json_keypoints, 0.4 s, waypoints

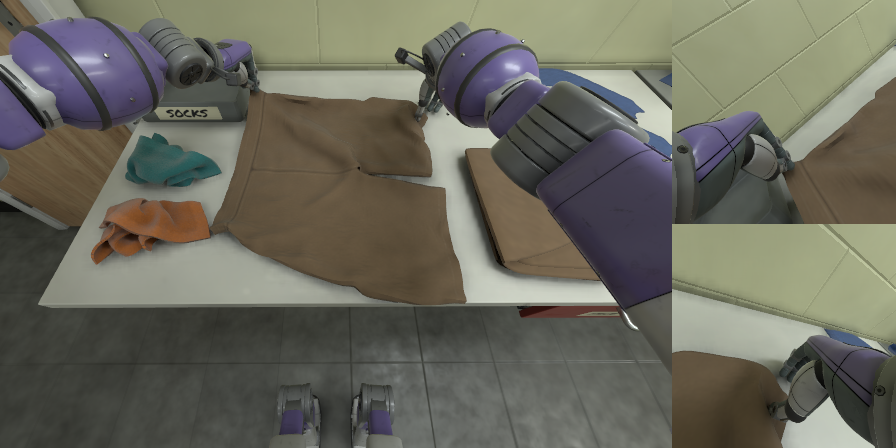R 758 -225 816, 5 7 -100, 84 -54 0, 40, tips 15 19 124, 21 75 125, 4 74 125, -12 75 122. L 741 190 892, 33 -9 -94, -91 24 -35, 0, tips 12 -48 122, 21 -43 123, 2 -51 127, -13 -47 122. Base. Head 0 60. Camera 165 0 1254, 50 0 -87, 0 -100 0
{"right": {"points": [752.5, -233.9, 935.5, 733.0, -208.7, 815.9, 783.7, -241.5, 816.0], "thumb": [15.2, 19.0, 124.5], "index": [20.6, 74.5, 125.2], "middle": [4.0, 74.2, 125.1], "ring": [-12.5, 75.2, 121.5]}, "left": {"points": [700.6, 201.3, 1004.9, 731.7, 192.6, 888.9, 749.8, 187.8, 895.8], "thumb": [11.6, -47.8, 121.8], "index": [20.8, -43.4, 123.1], "middle": [2.0, -51.4, 127.2], "ring": [-12.5, -47.1, 121.9]}, "base": [0.0, 0.0, 0.000], "head": [0.002, 1.048]}

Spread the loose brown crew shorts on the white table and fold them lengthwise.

{"right": {"points": [751.5, -232.8, 935.1, 736.4, -210.4, 815.6, 778.5, -237.7, 815.6], "thumb": [15.2, 25.0, 124.5], "index": [20.6, 69.5, 125.2], "middle": [4.0, 69.1, 125.1], "ring": [-12.5, 70.2, 121.5]}, "left": {"points": [700.7, 201.4, 1005.0, 731.7, 192.7, 889.0, 749.8, 187.9, 895.9], "thumb": [20.4, -79.9, 101.9], "index": [18.2, -25.8, 112.6], "middle": [5.7, -35.3, 117.7], "ring": [-12.5, -47.8, 121.9]}}
